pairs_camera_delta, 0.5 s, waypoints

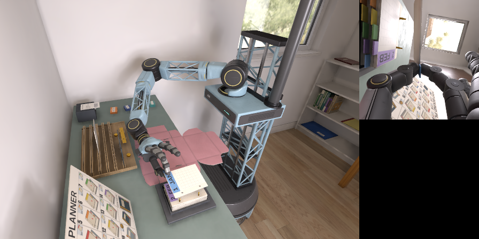R -54 204 761, 54 56 -62, 18 -80 -57, 0, tips 0 -11 175, 30 94 177, 0 8 178, -30 94 176. Base. Camera 717, 3 -84 -55

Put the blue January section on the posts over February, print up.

position x=-1 y=+16 z=+18 rotation rx=+4.5 ry=+7.2 rz=-4.3 grip=+1 thumb thumb_x=+0 thumb_y=+19 thumb_z=-10 index index_x=+0 index_y=+1 index_z=+0 middle middle_x=+0 middle_y=-29 middle_z=-17 ring ring_x=+0 ring_y=+1 ring_z=+0
